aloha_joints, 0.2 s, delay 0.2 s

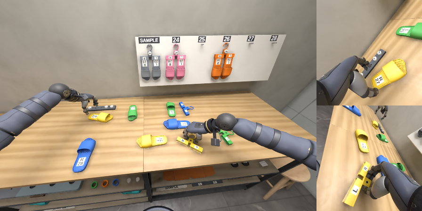R joints 59 64 -73 117 79 -49 -10, 462 -189 16, 0 0 -100, 52 85 0, 23, tips 15 26 124, 24 65 125, 6 64 125, -10 42 56, -22 42 51. L joints 68 59 -63 77 68 -59 5, 653 421 89, 2 10 -99, -98 19 0, 68, tips 15 -5 124, 23 -89 126, 6 -88 125, -10 -40 66, -21 -39 60. Torso joints 669. Base. Head -1 40. Camera 135 -2 541, 77 -1 -64, -2 -100 0
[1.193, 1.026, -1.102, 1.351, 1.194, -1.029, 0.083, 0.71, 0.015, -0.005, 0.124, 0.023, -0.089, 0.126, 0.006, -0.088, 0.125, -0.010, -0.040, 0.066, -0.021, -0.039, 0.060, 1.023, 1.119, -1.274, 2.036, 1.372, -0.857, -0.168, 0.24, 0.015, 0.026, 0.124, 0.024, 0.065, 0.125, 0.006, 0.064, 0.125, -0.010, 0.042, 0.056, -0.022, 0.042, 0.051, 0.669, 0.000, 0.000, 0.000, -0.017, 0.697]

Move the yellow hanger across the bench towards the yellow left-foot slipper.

[1.193, 1.025, -1.102, 1.350, 1.194, -1.029, 0.083, 0.72, 0.015, -0.005, 0.124, 0.024, -0.089, 0.126, 0.006, -0.088, 0.125, -0.010, -0.040, 0.065, -0.021, -0.039, 0.060, 1.020, 1.117, -1.274, 2.033, 1.368, -0.854, -0.166, 0.25, 0.015, 0.025, 0.124, 0.024, 0.066, 0.125, 0.006, 0.065, 0.126, -0.010, 0.041, 0.056, -0.022, 0.042, 0.051, 0.669, 0.000, 0.000, 0.001, -0.017, 0.697]
